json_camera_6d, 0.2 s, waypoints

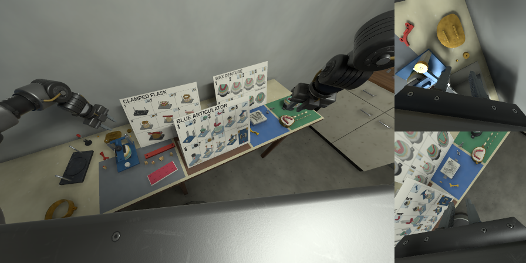R 395 -97 533, 11 26 96, 95 26 -18, 26. L -478 -38 733, 19 38 90, 30 -90 32, 42. Base. Camera 728, 0 -56 -83
{"right": {"position": [0.395, -0.097, 0.533], "rotation": [0.299, -0.930, 0.215, 0.948, 0.265, -0.176], "gripper": 0.026}, "left": {"position": [-0.478, -0.038, 0.733], "rotation": [-0.935, -0.212, 0.285, 0.300, -0.899, 0.318], "gripper": 0.042}, "base": [0.000, 0.000, 0.000]}

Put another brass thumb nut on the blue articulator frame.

{"right": {"position": [0.394, -0.097, 0.533], "rotation": [0.299, -0.930, 0.215, 0.948, 0.265, -0.176], "gripper": 0.026}, "left": {"position": [-0.477, -0.038, 0.747], "rotation": [-0.979, 0.043, 0.201, 0.034, -0.930, 0.366], "gripper": 0.042}, "base": [0.000, 0.000, 0.000]}
